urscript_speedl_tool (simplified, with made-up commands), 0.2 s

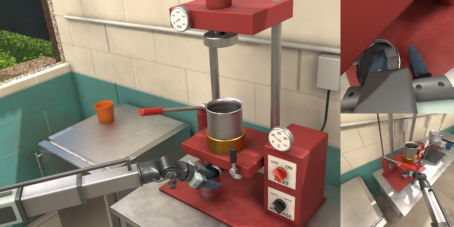R 71 874 1208, 72 59 37, 26 26 -93, 46. Camera 929, -5 43 90, 99 11 0

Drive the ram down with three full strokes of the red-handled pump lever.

speedl(in_tool([0.000, 0.000, -0.025, 0.00, 0.00, 0.00]), a=5)
rq_move(130)
